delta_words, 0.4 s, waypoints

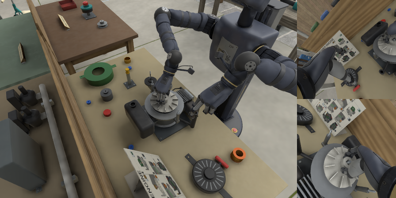R 53 722 609, -1 100 -1, -56 -2 -83, 31, tips 16 25 124, 25 69 125, 6 71 124, -10 42 56, -22 41 51. L 194 565 420, 0 100 0, 91 1 42, 96, tips 15 12 123, 23 -106 124, 6 -106 125, -10 -40 66, -21 -39 60. Base. Camera 1639, -3 76 65, 100 4 0

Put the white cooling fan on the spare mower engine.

R left 3 down 17 away 1 tipaway 1 close 15t505545479i496477493m499478491r499502499l500501499 L left 2 down 1 near 1 tipaway 0t500500500i499500500m500500500r500500499l500500500 B500500500
